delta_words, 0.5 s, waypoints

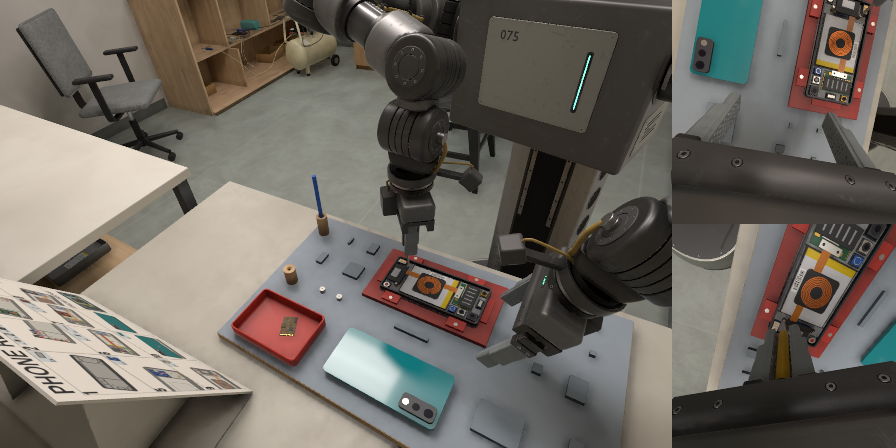R 76 465 474, 0 100 -1, 5 -1 -100, 13. L 169 452 297, -38 88 27, 55 -1 84, 94. Camera 552, -7 65 76, 99 10 0

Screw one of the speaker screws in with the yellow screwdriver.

R left 1 down 2 near 2 cw 72 tipright 1 close 13 L right 0
